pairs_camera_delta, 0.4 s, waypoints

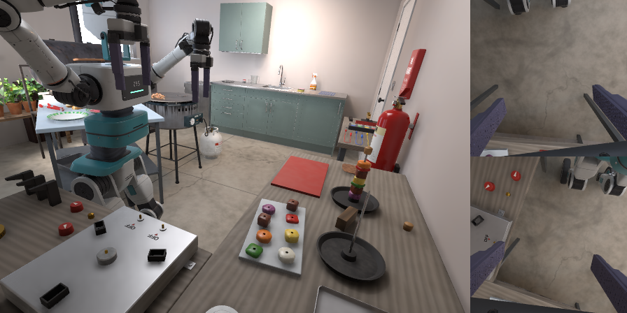R -307 -224 734, -6 92 39, 19 -37 91, 128. L -144 -253 1015, -6 92 39, 19 -37 91, 128. Base. Camera 490, 6 -92 -39

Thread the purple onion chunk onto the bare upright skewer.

R: position x=-1 y=+1 z=-1 rotation rx=+0.0 ry=+0.0 rz=+0.1 | L: position x=+0 y=+0 z=+0 | base forward=+128 left=-12 turn_left=-9.9
